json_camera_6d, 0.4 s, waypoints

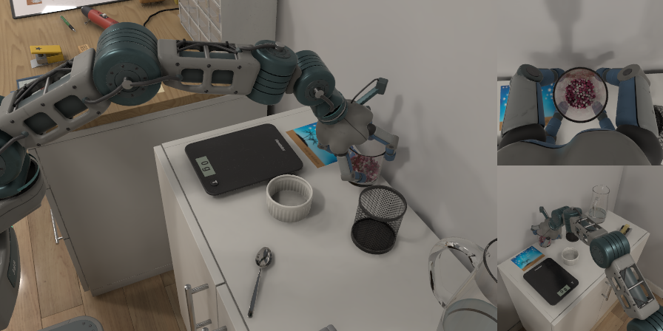R 236 -23 980, 53 47 71, -29 88 -36, 77, tips 0 -47 157, 48 0 157, 0 49 157, -48 0 157. Camera 709, 1 -73 -68
{"arm": {"position": [0.236, -0.023, 0.980], "rotation": [0.797, 0.018, -0.604, -0.294, 0.885, -0.362], "gripper": 0.077, "thumb": [0.000, -0.047, 0.157], "index": [0.048, 0.000, 0.157], "middle": [0.000, 0.049, 0.157], "ring": [-0.048, 0.000, 0.157]}}

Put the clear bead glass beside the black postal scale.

{"arm": {"position": [0.218, -0.053, 0.957], "rotation": [0.796, 0.017, -0.605, -0.293, 0.886, -0.360], "gripper": 0.063, "thumb": [0.000, -0.037, 0.155], "index": [0.030, 0.000, 0.153], "middle": [0.000, 0.030, 0.153], "ring": [-0.031, 0.000, 0.153]}}
